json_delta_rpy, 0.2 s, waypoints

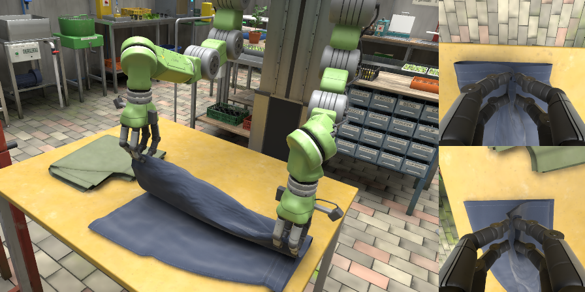R 566 -135 164, 3 0 -100, -100 0 -3, 0, tips 18 -7 146, 18 9 146, -18 8 145, -18 -8 146. L 522 285 70, 0 0 -100, 100 0 0, 1, tips 18 9 146, 18 -8 146, -18 -9 146, -18 8 146. Base. Camera 1100 435 593, -76 -47 -45, -56 83 7

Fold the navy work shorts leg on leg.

{"right": {"position": {"x": 18.5, "y": -0.6, "z": -17.8}, "rotation": {"roll": 0.1, "pitch": -0.2, "yaw": 0.0}, "thumb": {"thumb_x": 0.3, "thumb_y": 28.7, "thumb_z": -18.9}, "index": {"index_x": 0.0, "index_y": -41.3, "index_z": -30.4}, "middle": {"middle_x": 0.0, "middle_y": -38.4, "middle_z": -27.9}, "ring": {"ring_x": 0.0, "ring_y": 40.8, "ring_z": -30.9}}, "left": {"position": {"x": 5.0, "y": -0.2, "z": -5.3}, "rotation": {"roll": 0.3, "pitch": -0.2, "yaw": -0.3}, "grip": 0.00, "thumb": {"thumb_x": 0.0, "thumb_y": -29.8, "thumb_z": -18.9}, "index": {"index_x": 0.0, "index_y": 41.8, "index_z": -31.2}, "middle": {"middle_x": 0.0, "middle_y": 40.3, "middle_z": -29.3}, "ring": {"ring_x": 0.0, "ring_y": -41.5, "ring_z": -31.0}}, "base": {"forward": -0.1, "left": 0.0, "turn_left": 0.0}}
